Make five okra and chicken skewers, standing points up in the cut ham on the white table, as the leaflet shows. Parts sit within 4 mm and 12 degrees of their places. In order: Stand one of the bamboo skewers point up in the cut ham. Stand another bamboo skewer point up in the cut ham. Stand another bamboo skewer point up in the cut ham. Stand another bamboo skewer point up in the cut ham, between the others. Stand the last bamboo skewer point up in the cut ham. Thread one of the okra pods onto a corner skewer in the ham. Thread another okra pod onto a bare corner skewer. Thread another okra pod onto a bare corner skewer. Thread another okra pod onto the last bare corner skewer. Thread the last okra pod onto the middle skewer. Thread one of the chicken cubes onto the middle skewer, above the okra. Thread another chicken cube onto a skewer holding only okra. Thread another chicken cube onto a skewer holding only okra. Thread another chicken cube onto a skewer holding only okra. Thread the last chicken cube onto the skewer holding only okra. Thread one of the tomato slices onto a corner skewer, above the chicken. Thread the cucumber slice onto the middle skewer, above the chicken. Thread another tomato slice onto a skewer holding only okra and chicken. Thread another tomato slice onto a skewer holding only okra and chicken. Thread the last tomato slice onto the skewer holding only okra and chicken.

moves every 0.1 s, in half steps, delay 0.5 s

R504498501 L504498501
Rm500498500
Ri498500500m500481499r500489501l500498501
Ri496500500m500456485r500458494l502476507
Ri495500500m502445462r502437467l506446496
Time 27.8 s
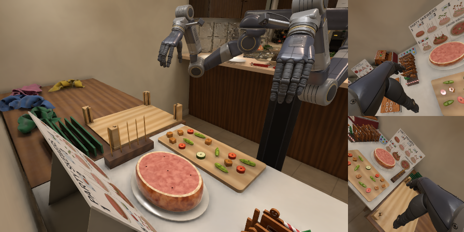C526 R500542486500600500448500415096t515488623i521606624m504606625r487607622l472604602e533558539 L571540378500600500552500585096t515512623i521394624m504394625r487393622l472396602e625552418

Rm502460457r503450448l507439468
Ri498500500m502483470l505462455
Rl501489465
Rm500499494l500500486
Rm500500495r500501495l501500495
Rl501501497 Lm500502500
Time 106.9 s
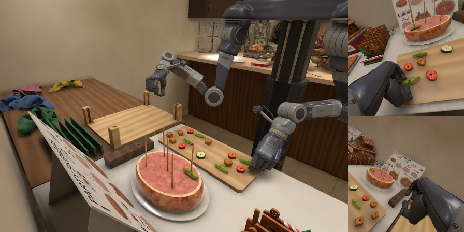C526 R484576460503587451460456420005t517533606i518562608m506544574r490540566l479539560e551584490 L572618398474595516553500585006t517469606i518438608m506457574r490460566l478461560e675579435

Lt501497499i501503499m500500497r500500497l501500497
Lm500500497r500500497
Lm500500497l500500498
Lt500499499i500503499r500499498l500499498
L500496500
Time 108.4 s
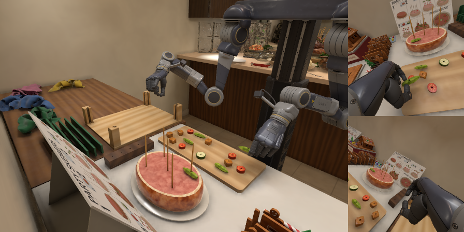C526 R484576460503587451460456420005t517533606i518562608m506544574r490540566l479539560e551584490 L566598393474595517557501582003t518467606i518441608m507456568r490459561l479460555e660585431

L423452443499508502500
L422456441499508502500
L420462440499508502500
L418468439499506502500
L418476441499506502500
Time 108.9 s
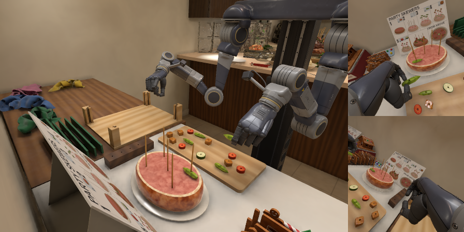C526 R484576460503587451460456420005t517533606i518562608m506544574r490540566l479539560e551584490 L547582380477595520564500577003t518467606i518441608m507456568r490459561l479460555e629586421

L424486446499508502500i501504498m500500499r500499499
L442496457l500500499
L461502468497502501500
L480502484m500499499r499500499
hold
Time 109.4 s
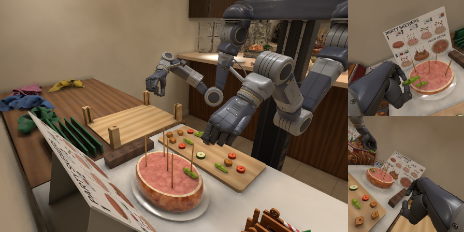C526 R484576460503587451460456420005t517533606i518562608m506544574r490540566l479539560e551584490 L524571364478595522569499572003t518467606i518441608m507456568r490459561l479460555e604575407

L504500501499500502500i500503498
Lm500500501
L500500500r500500501
L485500499l501500501
L471500498
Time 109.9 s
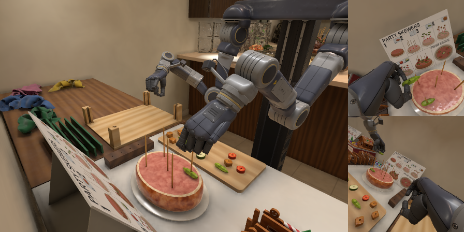C526 R484576460503587451460456420005t517533606i518562608m506544574r490540566l479539560e551584490 L512571355479595522572499569004t518467606i519441608m507456567r490458559l478460554e594565400

L467502496499502502500
L471504498
L479508499
L487516500
L494520500
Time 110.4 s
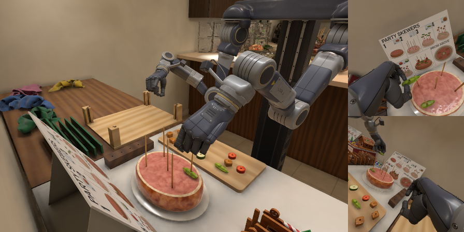C526 R484576460503587451460456420005t517533606i518561608m506544574r490540566l479539560e551584490 L508571355479595522573500569004t518467606i518441608m507456567r490458560l479460555e593563399

L500524500
L503530499
L504536500
L504544500
L502552501
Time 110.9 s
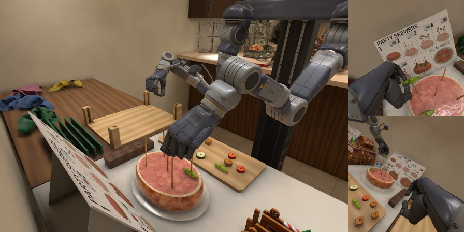C526 R484576460503587451460456420005t517533606i518562608m506544574r490540566l479539560e551584490 L503574354479595523573500568004t518467606i518441608m507456567r490458560l479460555e591561399

L502564501
L502570501
L504566501
L504554500
L503542499
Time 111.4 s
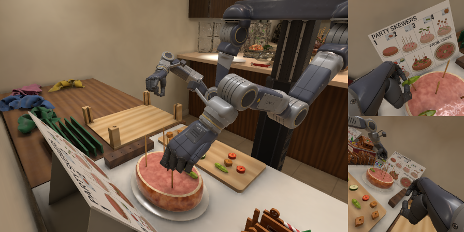C526 R484576461503587451460456420005t517533606i518562608m506544574r490540566l479539560e551584490 L502585354479595522573500568004t518467606i518441608m507456567r490458560l479460555e593564400

L502530501
L504514501
hold
L502498501
hold
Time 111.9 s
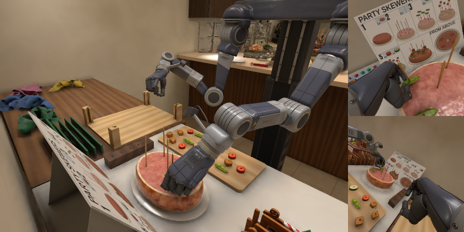C526 R484576460503587451460456420005t517533606i518562608m506544574r490540566l479539560e551584490 L502603354479595523573500568004t518467606i518441608m507456567r490458560l479460555e597568402

Lt499500500
Lt499500500i500501500
Lt500501500i500499500
Lt501502500i500497500
Lt500504500i499496500
Lt500505500i499494500m500500501r500500501
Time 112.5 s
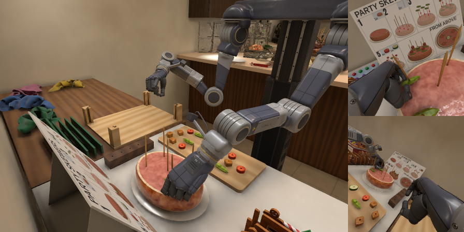C526 R484576461503587451460456420005t517533606i518561608m506544574r490540566l479539560e551584490 L502605354479595522573500568004t518467606i518441608m507456567r490458560l479460555e598569402

Lt499503500m500501503r500500502l500500502
Lt500501500m500501505l500501504
Lm500500505r500500502
Lr500500502
Lr500500502l500500501
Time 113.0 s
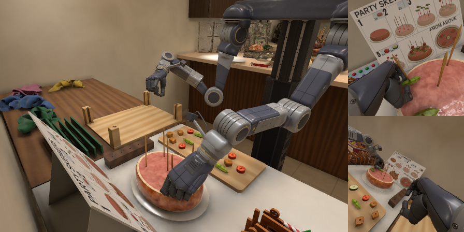C526 R484576460503587451460456420005t517533606i518562608m506544574r490540566l479539560e551584490 L502605354479595522573500568010t517472606i518437608m507456568r490458561l479460555e598569402

hold
Lm500500501r500501501
R505500498t500496500i499504499 L505496498r500501501l501500501
R514500490503506499500t500493501i499506499 L512482490
R529502481508514497500i499505500 L522462481500502500500r500501501
R541510471511520493500t500497500 L538444472497506503500r500500501
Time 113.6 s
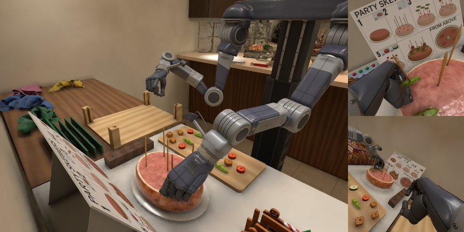C526 R484576460503587451460456420005t517533606i518561608m506544574r490540566l479539560e551584490 L502605354479595522573500568013t517473606i517434608m507456573r490459564l478461559e598569402

R550520463512526490500 L554432469492512505500
R553526462511530487500 L569434481488518508500
R552532464511532489500 L581438494487520512500
R549538467511530489500 L590446504486522514500
R546540468509530486500 L592452511486522514500
R542544469508532484500 L595460515486522514500
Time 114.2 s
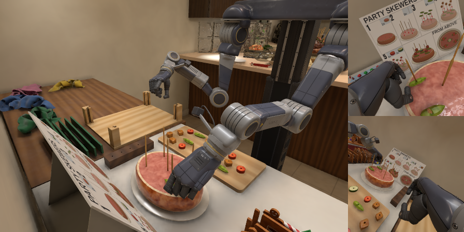C526 R488578457501589455451462422014t517526607i517567608m506544574r490540566l479539560e560586493 L507598350478595522574502567013t517473606i517434608m507456574r490460566l479461560e599569401

R540546468508532486500 L596464517488522515500
R539548470506530485500 L600470518488522515500
R538550474506530485500 L600476518490522515500
R532552478506530485500 L597484520492522516500
R527550480504530484500 L590490517492520514500
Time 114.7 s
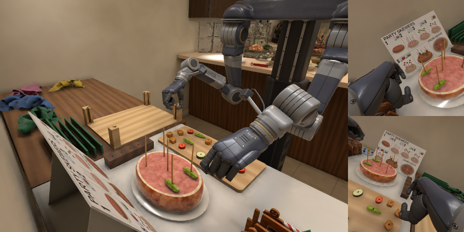C526 R502587447501594465426477437014t517526607i517567608m506544574r490540566l479539560e580586508 L529581348470595513584519550013t517473606i517434608m507456574r490460566l479461560e611577402

R520540486502524488500 L571498510494514511500
R514528492501516492500 L548504503497510507500
R507514498 L525504503
hold
hold
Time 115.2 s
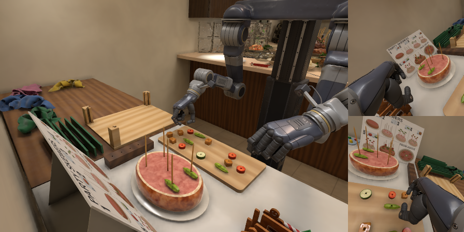C526 R512602439506595470408493460014t517526607i517567608m506544574r490540566l479539560e584584517 L556573352458590509588537529013t517473606i517434608m507456574r490460566l479461560e625584408

hold
hold
R502514494
R503528486
R502530488 L502498501499500502500
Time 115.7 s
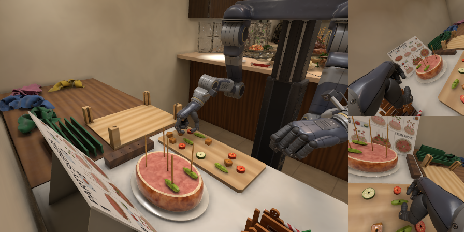C526 R516608436508595470404500472014t517526607i517567608m506544574r490540566l479539560e583584518 L567574354454588510587544521013t517473606i517434608m507456574r490460566l479461560e629585411

R502530494
R503528499
R502522501
R501512503
R501504503
hold
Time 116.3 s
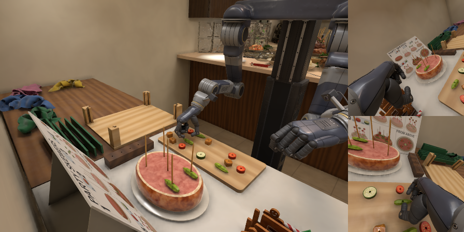C526 R516614434509595470404500472014t517526607i517567608m506544574r490540566l479539560e583584518 L567574353453588510587544521013t517473606i517434608m507456574r490460566l479461560e629585411

hold
Rt500504500i500496500
Rt500505500i501495500
Ri501495500
Ri501494500
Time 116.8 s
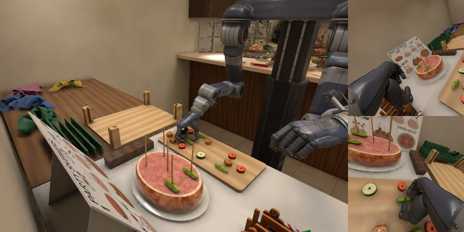C526 R516618434508595470404500472014t517526607i517567608m506544574r490540566l479539560e584584519 L567574354453588510587544521013t517473606i517434608m507456574r490460566l479461560e629585411

Rt500502500i500495500
Ri500494500
Ri500500499
Rt500500498i500498498m500500499r500500499l500500499
Rt501502498i501497498m500500497r500500497l500500497
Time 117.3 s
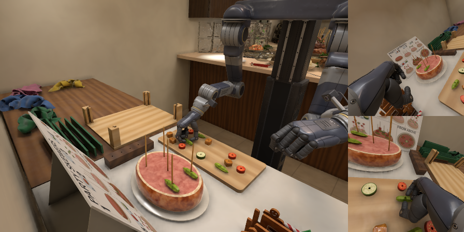C526 R516618434508595470404500472007t517531607i518563608m506544574r490540566l479539560e584584519 L567574354453588510587544521013t517473606i517434608m507456574r490460566l479461560e629585411

Ri501496499
Rt500502499m500500497r500500497l501500497
Rt499501500i500497499m500500497r500500497l501501498
Rm500500497r500501498l500501498
R502496501
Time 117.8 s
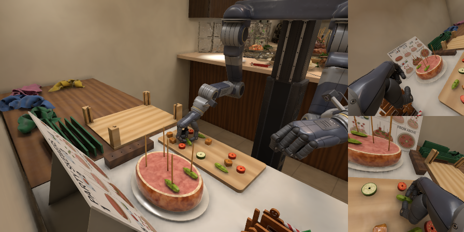C526 R516618434508595470404500472005t518532606i518559608m506544573r490540565l479539559e584584519 L567574354453588510587544521013t517473606i517434608m507456574r490460566l479461560e629585411

R500474500500498500500
R498448499500496500500
R492424493500490500500
R484408481500484500500
R474404467500482500500
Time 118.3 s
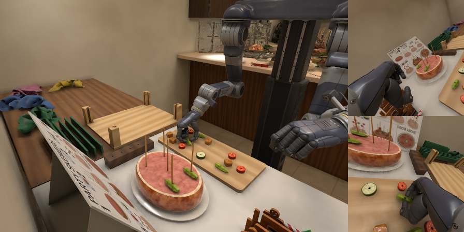C526 R516618434508595470404500472004t518532607i518558608m506544568r490541561l479540555e584584519 L567574354453588510587544521013t517473606i517434608m507456574r490460566l479461560e629585411

R466408455500480500500
R458416446500480500500
R452426439500480500500
R448434433500482500500
R444442428500482500500
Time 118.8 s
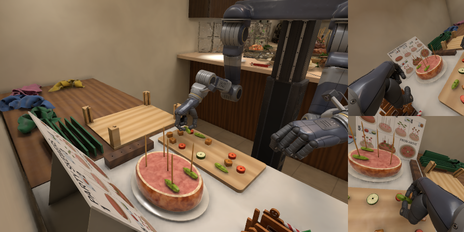C526 R513600431511595471407500464004t518532607i518558608m506544568r490541561l478540555e578586512 L567573354453588510587544521013t517473606i517434608m507456574r490460566l479461560e629585411

R442452422500482500500
R440460422498482499500
R440470422497482501500
R442480427497484501500
R455490443499488502500
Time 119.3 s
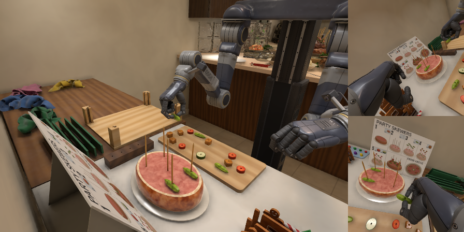C526 R499577411517595475416500445004t518532607i518558608m506544568r490541561l478540555e551582480 L567574353453588510587544521013t517473606i517434608m507456574r490460566l479461560e629585411

R470500461499492502500t499502498r499500499
R486502482497496501500m500500499
R497502497r500501499l500500499
hold
Rt499500499
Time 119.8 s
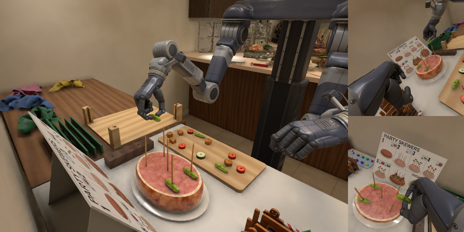C526 R484570392522595478426501433004t518532607i518558608m506544568r490541561l478540555e536570466 L567574353453588510587544521013t517473606i517434608m507456574r490460566l479461560e629585411

R501498498m500500501l501500500
R499500485
R496500471
R495502468499502502500
R496504471
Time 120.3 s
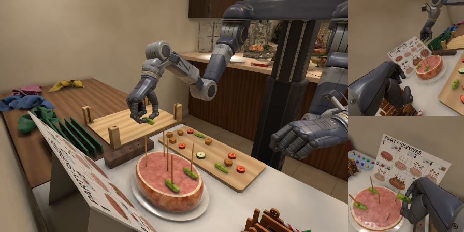C526 R481571389522595478428500431004t518533606i518559608m506544567r490542560l478540554e533567464 L567573354453588510587544521013t517473606i517434608m507456574r490460566l479461560e630585411

R498508478
R499516487
R500520496
R500524500
R501530503
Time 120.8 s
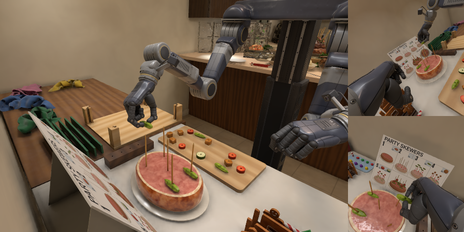C526 R480571382521595478427500431004t517532606i518558608m506544568r490542560l479540554e532564461 L567574353453588510587544521013t517473606i517434608m507456574r490460566l479461560e629585411

R501536503
R499544502
R499554502
R499564504
R499570504
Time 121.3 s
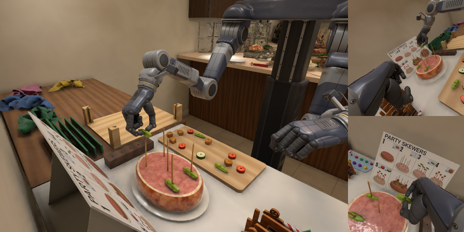C526 R479578379521595477427500431004t517532606i518558608m506544568r490542560l479540554e534565461 L567574353453588510587544521013t517473606i517434608m507456574r490460566l479461560e629585411

R499562502
R499552502
R501540503
R501532503
R502516501
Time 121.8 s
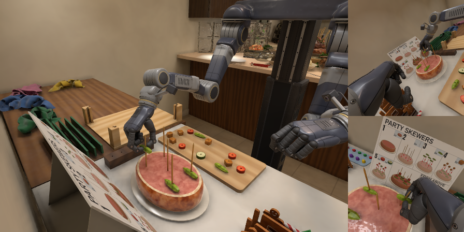C526 R479592379521595477427500431004t517532606i518558608m506544568r490542560l479540554e536568464 L567574353453588510587544521013t517473606i517434608m507456574r490460566l479461560e629585411

hold
hold
R501498503
Rt500501500i500498499r500500501
Rt500501500i500499500r500500501
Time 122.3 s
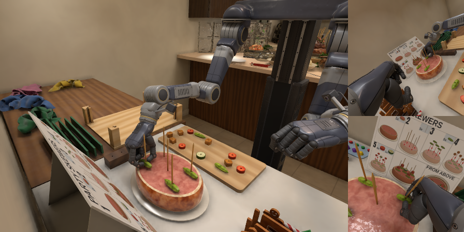C526 R478605379521595477427500431004t517532606i518558608m506544568r490542560l479540554e538571466 L567574353453588510587544521013t517473606i517434608m507456574r490460566l479461560e629585411

Rt500499500i500501500r500500499
Rt500497501i500502500r500500499
Rt500496500i500504499
Rt500494500i499508500m500500501r500500501l500500501
Rt500498500m500500504r500500502l500500502
Rt500499500i499504500m500500505l500500503
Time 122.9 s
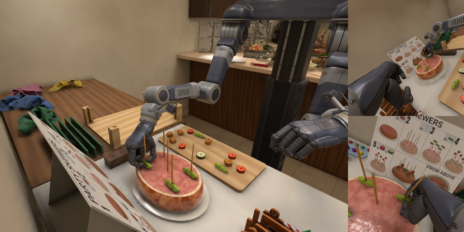C526 R478605379521595477427500431004t517532606i518559608m506544568r490542560l479540554e538571466 L567574353453588510587544521013t517473606i517434608m507456574r490460566l479461560e629585411

Rr499500502
Rm500500502r499500502
Rl500500502
Rm500500501r500500502
hold
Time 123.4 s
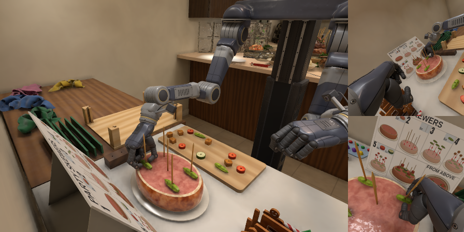C526 R478605379521595477427500431014t517526606i517566608m506544569r490542561l479540555e538571466 L567574353453588510587544521013t517473606i517434608m507456574r490460566l479461560e629585411

R499496504m500500501l500499501 L500500506500502500500t500501500i500498500
R491480514r500499501 L492500522501512496500
R482460525 L482500542500524494500i500499500
R474442541497496503500r500499501 L472502562501536492500
R474432558495492507500r500499501l501500500 L464504578502544490500e476492489
R486436578492490510500 L459508587500550489500
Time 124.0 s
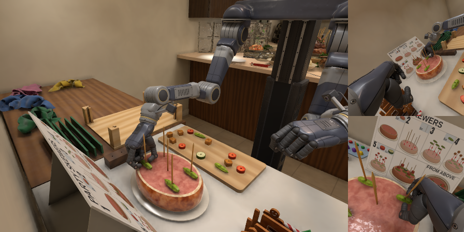C526 R478605379521595477427500431014t517527606i517567608m506544574r490542564l478540559e538571466 L567574354453588510587544521013t517473606i517434608m507456574r490460566l479461560e629585411

R498444591491488514500 L457512591498552489500
R509454600489486513500 L459514591498552489500
R516460600489486511500 L461516592498552489500
R519466601489486511500 L459520591495552490500
R521472604489486511500 L460524590495552490500
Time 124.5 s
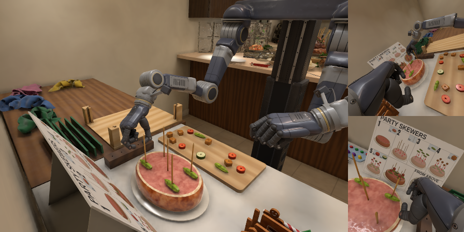C526 R473591390518595475430495429014t517527606i517567608m506543574r490540566l479539559e536571469 L560575370465591524593537493014t517474606i517432608m507456574r490460566l479461560e626584409

R522476605489486511500 L460526590493552491500
R522480605488486510500 L460528590492552493500
R524484605488488510500 L462532590492552493500
R524488605488488508500 L462534590492552493500
R521494602486486508500 L464536589491550495500
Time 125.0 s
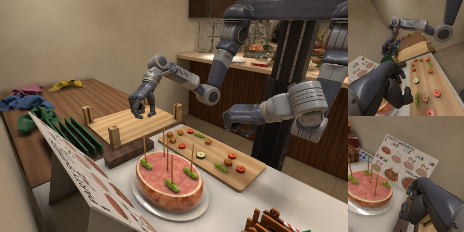C526 R475580417509594467441478422014t517527606i517567608m506543574r490540566l479539559e542579482 L549580395491594532580526447014t517474606i517432608m507456574r490460566l479461560e619581407

R518500594488488508500 L465540587489550496500
R514504576492490505500 L466544585488552498500
R511506551493492502500 L467548582489552500500
R505506526 L471550577489548500500
R502502507500500500500 L475548567491542501500
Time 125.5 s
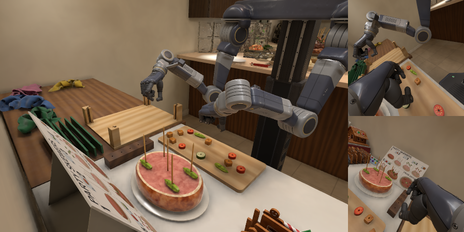C526 R481575446503590457453463420014t517527606i517567608m506543574r490540566l479539559e550584492 L538590420514596523545515412014t517474606i517432608m507456574r490460566l479461560e607576406

L481540551493534502500
L490528533495524502500
L498514516497512501500
hold
hold
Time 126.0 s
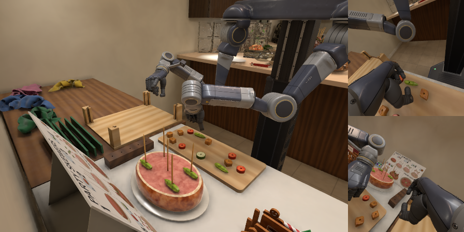C526 R483576461503587451460456420014t517527606i517567608m506543574r490540566l479539559e552585496 L529603443523597503498503400014t517474606i517432608m507456574r490460566l479461560e590565411

L503498499
hold
hold
R504498500
hold
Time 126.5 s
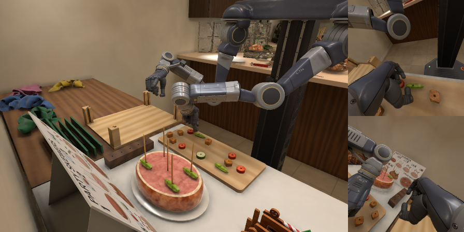C526 R483576460503587451460456420014t517527606i517567608m506543574r490540566l479539559e552585495 L527609448523597496483500402014t517474606i517432608m507456574r490460566l479461560e582557417

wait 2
L509512499
L514526497
L514532497
L509532499
L506528500
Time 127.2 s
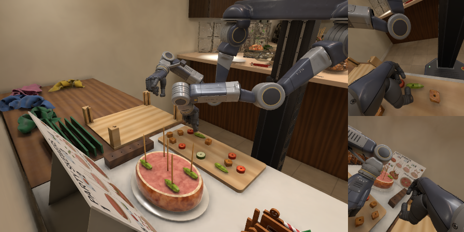C526 R484576460503587451460456420014t517527606i517567608m506543574r490540566l479539559e552585496 L527608448523597496483500401014t517474606i517432608m507456574r490460566l479461560e582557417

L504522500
L503512499
hold
hold
Lt500496500i500504500
